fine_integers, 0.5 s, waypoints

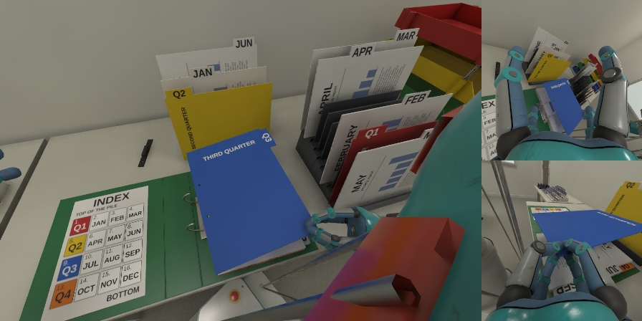R 138 -232 848, 72 68 -13, 50 -64 -59, 0, tips 0 -5 121, 6 0 123, 0 8 122, -6 0 122. L 450 90 1075, 31 -93 -18, 6 -17 98, 126, tips 0 73 123, 73 0 123, 0 -73 123, -73 0 123. Base. Head -40 52. Camera 133 -48 1215, 47 -40 -79, -64 -77 0
13776,-23207,84847,-18732,-1087,-12680,0,0,-544,12124,563,0,12267,0,768,12232,-649,0,12205,44978,9015,107470,17366,2819,2286,12610,0,7272,12312,7279,0,12309,0,-7277,12310,-7280,0,12308,0,0,0,-6982,9065

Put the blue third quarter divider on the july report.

13519,-23513,81847,-18546,-690,-12529,0,0,2170,9734,-3232,0,8069,0,-3016,8178,3049,0,8164,44983,8994,107450,17465,2828,2265,12610,0,7273,12312,7279,0,12309,0,-7277,12309,-7280,0,12308,0,0,-8,-6980,9061
